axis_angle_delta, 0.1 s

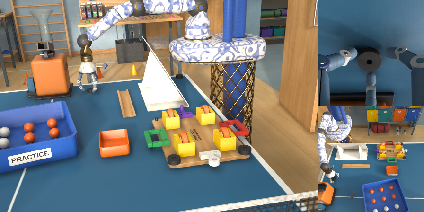R 680 108 21, 0 -1 -100, 52 85 -1, 54, tips 0 -35 147, 30 18 147, -30 17 147. Base. Camera 547 1805 566, -13 -92 -37, -99 15 -5

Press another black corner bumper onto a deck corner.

position: 0.0 0.0 -0.1; gripper: 5.4; thumb: 0.0 0.0 0.0; index: 0.0 0.0 0.0; middle: 0.0 0.0 0.0
base: 0.0 0.0 0.0
